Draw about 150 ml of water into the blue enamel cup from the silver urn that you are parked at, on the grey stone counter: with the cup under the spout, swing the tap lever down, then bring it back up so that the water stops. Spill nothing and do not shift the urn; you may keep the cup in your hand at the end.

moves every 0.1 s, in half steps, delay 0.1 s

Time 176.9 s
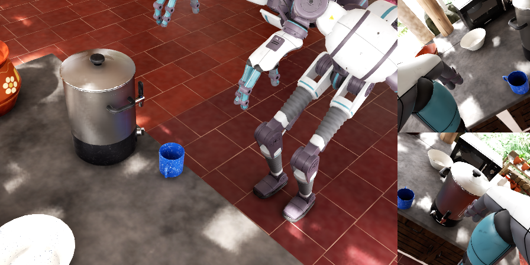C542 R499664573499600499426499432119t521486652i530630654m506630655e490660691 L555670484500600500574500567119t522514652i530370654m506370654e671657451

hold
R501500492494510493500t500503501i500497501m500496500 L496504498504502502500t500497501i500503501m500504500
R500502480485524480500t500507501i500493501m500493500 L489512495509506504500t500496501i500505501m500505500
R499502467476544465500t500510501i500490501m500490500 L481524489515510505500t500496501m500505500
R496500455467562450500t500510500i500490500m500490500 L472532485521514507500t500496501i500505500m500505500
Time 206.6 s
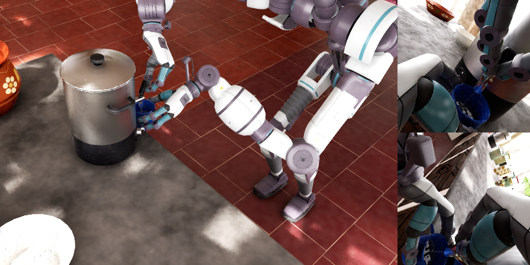C542 R477714543461586468563500422000t521547652i530562655m506573656e488681688 L474740540410544502502500600070t521487653i529397655m506396655e616771524

hold
hold
Lt501481498i501513499
Rt501503499i500497499m500495498
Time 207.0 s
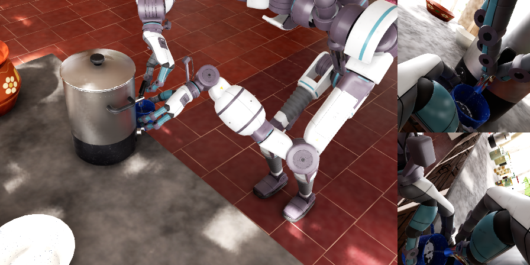C542 R477714543461586468563500422001t521546653i530562654m506573655e488681688 L474740540410544502502500600070t521487653i529397655m506396655e616771524

Rt501507498i500495498m500494497
Rt501505499i500496499m500494498
Rt501500500i500499500m501496499
hold
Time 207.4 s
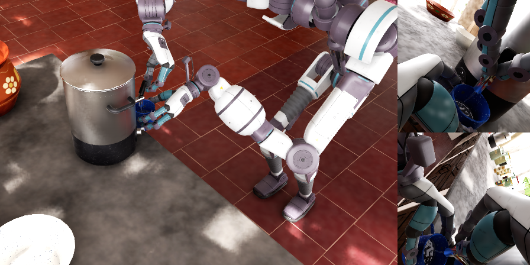C542 R477714543461586468563500422000t521548652i530562654m505573655e488681688 L474740540410544502502500600070t521487653i530398655m506396655e616771524

hold
hold
hold
hold
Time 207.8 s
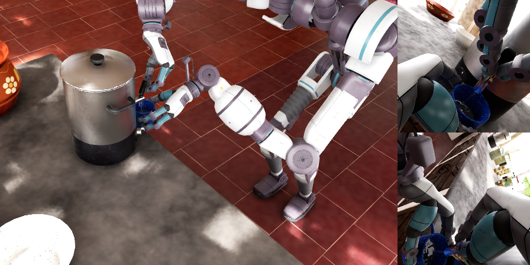C542 R477714543461586468563500422001t521546652i530562654m506573656e488681688 L474740540410544502502500600070t521487653i530398655m506396655e616771524

hold
hold
hold
hold
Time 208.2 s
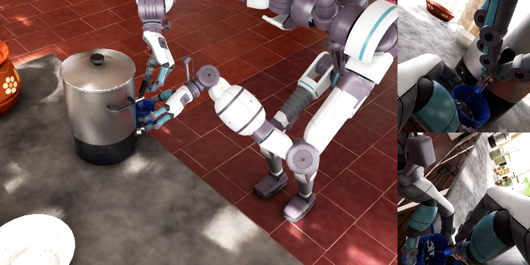C542 R477714543461586468563500422001t521546652i530562654m506573656e488681688 L474740540410544502502500600070t521487653i530398655m506396655e616771524

hold
hold
hold
hold
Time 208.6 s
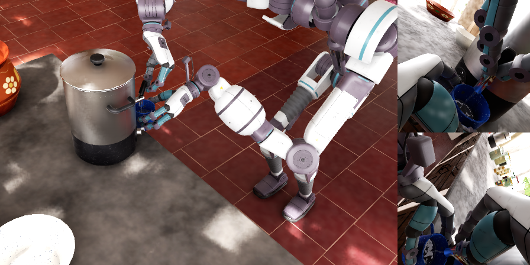C542 R477714543461586468563500422001t521546652i530562654m506573656e488681688 L474740540410544502502500600070t521487653i530398655m506396655e616771524

hold
hold
hold
hold
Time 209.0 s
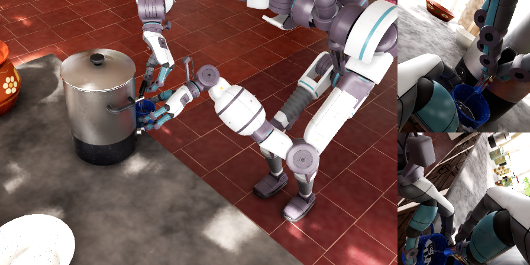C542 R477714543461586468563500422001t521546652i530562654m506573656e488681688 L474740540410544502502500600070t521487653i530398655m506396655e616771524

Lt503480498
R496498500501500498500
R493492497504500495500
R486484492509502491500
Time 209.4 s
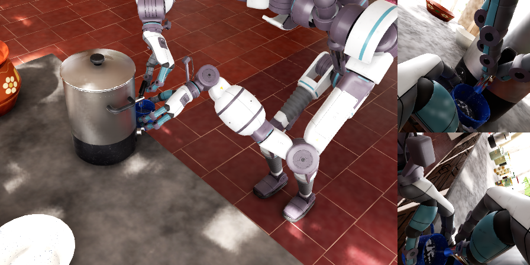C542 R477713543461587468563500423001t521546652i530562654m506573656e488681688 L474740540410544502502500600070t521487653i530397655m506396655e616771524

R480480487512502488500
R477478483514500484500
R473482482512500483500
R473488482511502485500e488488453
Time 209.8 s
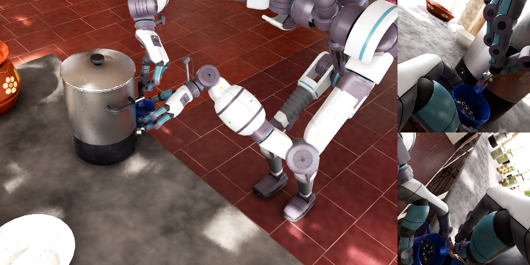C542 R474710540469592475563500423001t521546652i530562654m506574656e485680680 L474740540410544501502500600070t522487653i530397655m506396655e616771524

R473494482512502488500t498503499i499497499m500494497
R475498482509500491500t496506498i499495498m500493497
R480502487504500495500t493507498i499494498
hold
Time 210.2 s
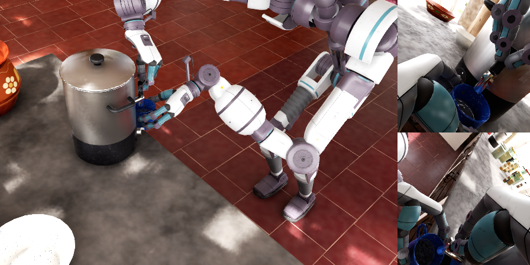C542 R471709538479596483563500423001t530546653i530563655m506572655e483678671 L474740541410543501502500600070t522487653i530397655m506396655e616771524

hold
hold
R496506498494502508500
R506506507487500514500
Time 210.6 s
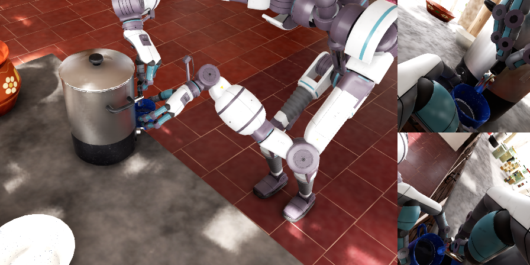C542 R471708538480597484563500422001t530546653i530562655m506572655e483678670 L474740541410543501502500600070t522487653i530397655m506396655e616771524

R513508515485500515500
R521512518487500514500i500494498
R522516520487500514500
R520518520487500514500t497507498m500494498
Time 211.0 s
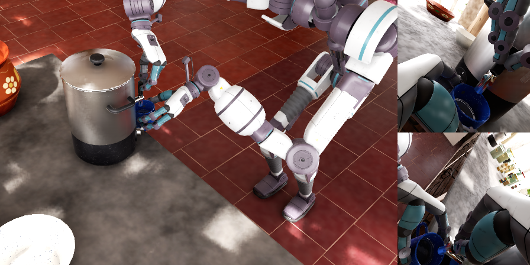C542 R474710540470592476563500422000t525547653i529563655m506572655e485679679 L474740540410544502502500600070t522487653i530397655m506396655e616771524

R514520517490500513500
R508518512491500509500i500493497 Lt501479498m500508499
R501512507
Rt499507498 L500500500
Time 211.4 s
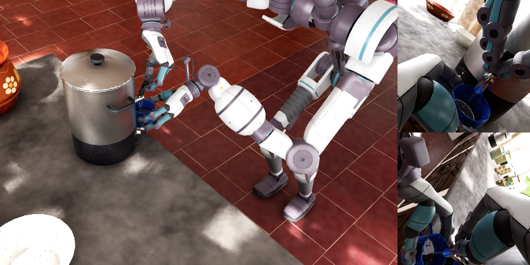C542 R477713542461587469563500422000t524547653i530562655m506571655e488681687 L474740540410544502502500600070t522487653i530397655m506396655e616771524

hold
R497504503
hold
hold
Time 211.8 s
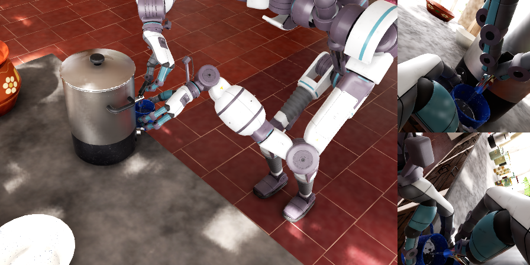C542 R477713543461586468563500422000t524548652i531563655m506571655e488681688 L474740540410544502502500600070t521487653i530398655m506396655e616771524

hold
hold
hold
hold
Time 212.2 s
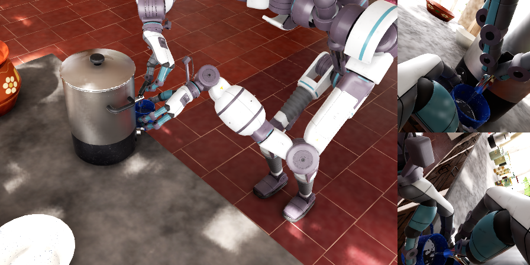C542 R477713543461586468563500422000t524548652i531563655m506571655e488681688 L474740540410544502502500600070t521487653i530398655m506396655e616771524

hold
hold
hold
hold
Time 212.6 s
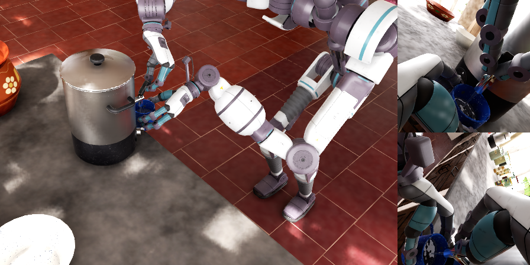C542 R477713543461586468563500422000t524548652i531563655m506571655e488681688 L474740540410544502502500600070t521487653i530398655m506396655e616771524

hold
hold
hold
hold
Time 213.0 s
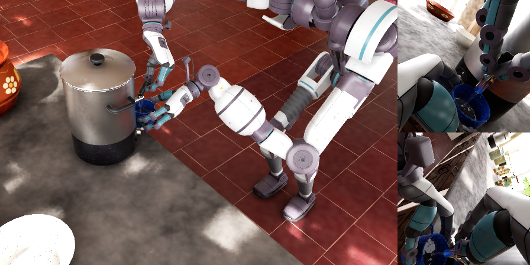C542 R477713543461586468563500422000t524548652i531563655m506571655e488681688 L474740540410544502502500600070t521487653i530398655m506396655e616771524

R492496499503500497500
R487490494508500492500
R483484490510502487500
R479482488511502485500
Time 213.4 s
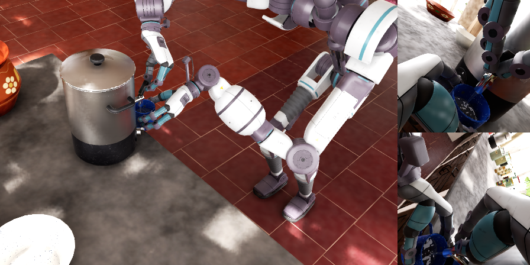C542 R476712542463588470563500423000t524548652i531563655m506571655e487680686 L474740540410544502502500600070t521487653i530398655m506396655e616771524

R476482485513502486500
R474486484512500488500e488486458
R477490483509500489500
R480492487509502491500
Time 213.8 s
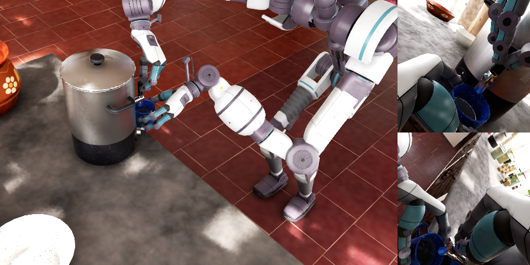C542 R472709539474594479564500423000t526548653i531563655m506572656e484678675 L474740540410544501502500600070t521487653i530398655m506396655e616771524

R483496490t494507498
hold
Rt493507498
Rm500495498
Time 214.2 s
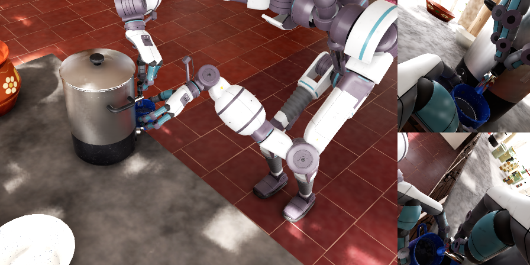C542 R471709538478596482563500422000t530547653i531563655m506570655e483678672 L474740540410543501502500600070t521487653i530398655m506396655e616771524

hold
R486500492501500498500
R483500488502500496500m501495498
R483500488t492508497
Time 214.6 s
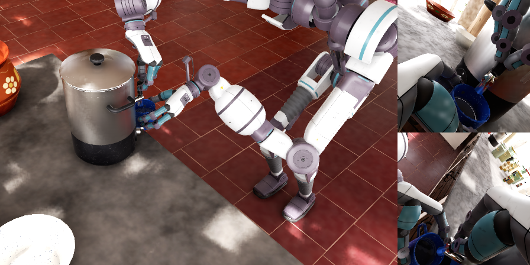C542 R471709538478596483563500422000t530547653i531563655m505570655e483678672 L474740540410543501502500600070t521487653i530398655m506396655e616771524

R485500489500500500500
hold
hold
R490504493497500503500t494506498i499494498m500497498
